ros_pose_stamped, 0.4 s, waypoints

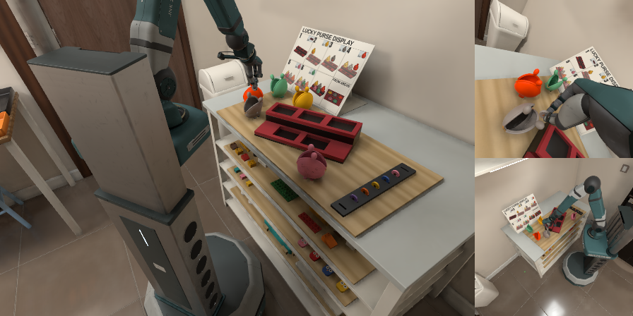R 518 -78 964, -3 -8 -100, 100 -7 -3, 0, tips 17 39 124, 18 53 126, 7 45 63. Base. Camera -429 -508 1440, 67 39 -63, 44 -89 -9
pose: {position: {x: 0.5179, y: -0.0785, z: 0.9645}, orientation: {x: 0.731, y: 0.681, z: -0.041, w: 0.020}}
gripper: {position: 0.0000}
thumb: {thumb_x: 0.0165, thumb_y: 0.0386, thumb_z: 0.1241}
index: {index_x: 0.0180, index_y: 0.0532, index_z: 0.1256}
middle: {middle_x: 0.0065, middle_y: 0.0451, middle_z: 0.0630}
base: {forward: 0.0000, left: 0.0000, turn_left: 0.000}

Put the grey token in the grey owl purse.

pose: {position: {x: 0.5193, y: -0.0742, z: 0.9643}, orientation: {x: 0.731, y: 0.681, z: -0.039, w: 0.019}}
thumb: {thumb_x: 0.0189, thumb_y: 0.0509, thumb_z: 0.1199}
index: {index_x: 0.0191, index_y: 0.0403, index_z: 0.1205}
middle: {middle_x: 0.0065, middle_y: 0.0452, middle_z: 0.0630}
base: {forward: 0.0010, left: 0.0000, turn_left: 0.000}
